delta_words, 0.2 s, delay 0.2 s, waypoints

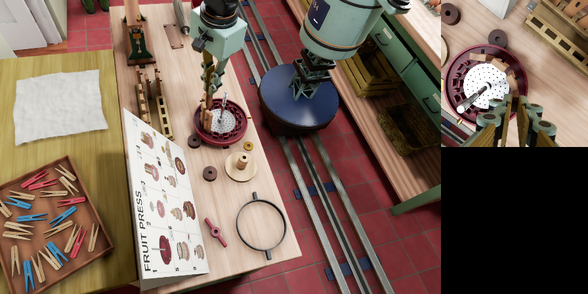R 41 661 591, 0 100 0, -70 0 71, 9. Camera 816, 9 87 49, 99 -11 0

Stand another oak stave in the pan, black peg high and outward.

R right 0 tipaway 0 open 16
